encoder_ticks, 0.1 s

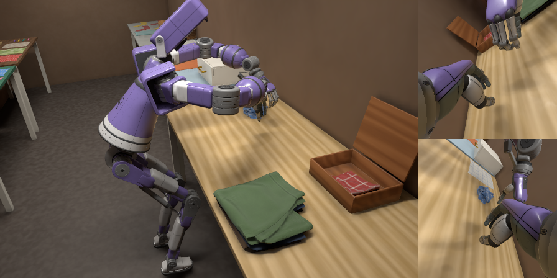R joints 133 67 -111 117 98 -39 -22, 489 -174 148, 14 0 -99, 42 90 6, 28, tips 15 25 124, 21 68 125, 4 69 125, -13 69 121. L joints 125 22 -104 82 99 -39 -15, 595 -49 142, 14 0 -99, -34 94 -5, 29, tips 15 -25 124, 21 -68 125, 4 -69 125, -13 -69 122. Torso joints 382. Base. Camera -124 -1447 820, 24 84 -49, 95 -30 -5
3566,2807,781,3375,3162,1604,1794,28,15,25,124,21,68,125,4,69,125,-13,69,121,3470,2296,869,2978,3173,1608,1874,29,15,-25,124,21,-68,125,4,-69,125,-13,-69,122,382,0,0,2048

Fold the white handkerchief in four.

3565,2807,781,3374,3163,1604,1792,28,15,25,124,21,69,125,4,68,125,-13,69,121,3470,2295,870,2977,3174,1607,1873,29,15,-25,124,21,-69,125,4,-69,125,-13,-69,122,382,-4,34,2048
